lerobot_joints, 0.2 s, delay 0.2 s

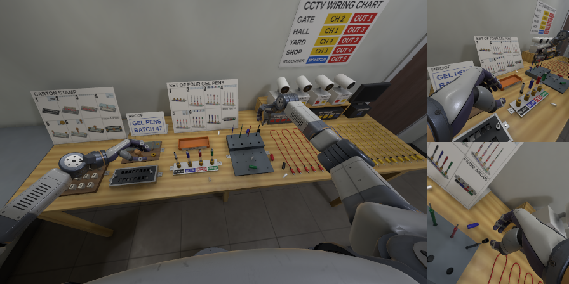R joints 58 36 -47 52 59 -53 -3, 738 -369 104, 0 1 -100, 99 14 0, 24, tips 15 27 124, 23 66 125, 6 67 125, -10 40 66, -21 39 60. L joints 15 60 -26 99 118 -35 -19, 532 241 154, 3 -73 -68, -92 25 -30, 24, tips 15 -27 124, 21 -66 126, 4 -66 126, -12 -67 122, -27 -69 109. Torso joints 725. Base. Head -7 49. Camera 128 -10 654, 66 -8 -75, -12 -99 0
{"right_j1.pos": 58.0, "right_j2.pos": 36.4, "right_j3.pos": -47.4, "right_j4.pos": 52.0, "right_j5.pos": 58.8, "right_j6.pos": -53.4, "right_j7.pos": -2.8, "right_grip.pos": 25, "right_thumb_x.pos": 15.0, "right_thumb_y.pos": 27.3, "right_thumb_z.pos": 124.4, "right_index_x.pos": 23.4, "right_index_y.pos": 65.8, "right_index_z.pos": 125.3, "right_middle_x.pos": 5.9, "right_middle_y.pos": 66.7, "right_middle_z.pos": 125.2, "right_ring_x.pos": -9.8, "right_ring_y.pos": 40.2, "right_ring_z.pos": 66.1, "right_little_x.pos": -21.4, "right_little_y.pos": 39.0, "right_little_z.pos": 59.6, "left_j1.pos": 14.6, "left_j2.pos": 60.1, "left_j3.pos": -26.5, "left_j4.pos": 98.9, "left_j5.pos": 117.8, "left_j6.pos": -34.7, "left_j7.pos": -19.3, "left_grip.pos": 25, "left_thumb_x.pos": 15.1, "left_thumb_y.pos": -27.5, "left_thumb_z.pos": 124.3, "left_index_x.pos": 20.9, "left_index_y.pos": -66.1, "left_index_z.pos": 125.6, "left_middle_x.pos": 4.1, "left_middle_y.pos": -66.5, "left_middle_z.pos": 125.6, "left_ring_x.pos": -12.4, "left_ring_y.pos": -66.9, "left_ring_z.pos": 121.7, "left_little_x.pos": -27.5, "left_little_y.pos": -69.0, "left_little_z.pos": 109.2, "t1.pos": 725.0, "forward.pos": 0.0, "left.pos": 0.0, "turn_left.pos": 0.0, "pan.pos": -6.9, "tilt.pos": 48.7}

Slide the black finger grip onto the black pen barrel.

{"right_j1.pos": 57.1, "right_j2.pos": 34.0, "right_j3.pos": -46.8, "right_j4.pos": 45.5, "right_j5.pos": 59.8, "right_j6.pos": -49.3, "right_j7.pos": -7.5, "right_grip.pos": 25, "right_thumb_x.pos": 14.8, "right_thumb_y.pos": 27.3, "right_thumb_z.pos": 124.4, "right_index_x.pos": 23.5, "right_index_y.pos": 65.7, "right_index_z.pos": 125.3, "right_middle_x.pos": 6.0, "right_middle_y.pos": 67.3, "right_middle_z.pos": 125.2, "right_ring_x.pos": -9.9, "right_ring_y.pos": 40.2, "right_ring_z.pos": 65.8, "right_little_x.pos": -21.5, "right_little_y.pos": 38.6, "right_little_z.pos": 59.6, "left_j1.pos": 14.6, "left_j2.pos": 60.1, "left_j3.pos": -26.4, "left_j4.pos": 98.9, "left_j5.pos": 117.8, "left_j6.pos": -34.7, "left_j7.pos": -19.3, "left_grip.pos": 25, "left_thumb_x.pos": 15.2, "left_thumb_y.pos": -27.1, "left_thumb_z.pos": 124.3, "left_index_x.pos": 21.4, "left_index_y.pos": -66.2, "left_index_z.pos": 125.6, "left_middle_x.pos": 4.1, "left_middle_y.pos": -66.1, "left_middle_z.pos": 125.4, "left_ring_x.pos": -12.4, "left_ring_y.pos": -67.2, "left_ring_z.pos": 121.7, "left_little_x.pos": -27.4, "left_little_y.pos": -68.7, "left_little_z.pos": 109.2, "t1.pos": 725.1, "forward.pos": 0.0, "left.pos": -0.2, "turn_left.pos": 0.0, "pan.pos": -6.8, "tilt.pos": 48.7}
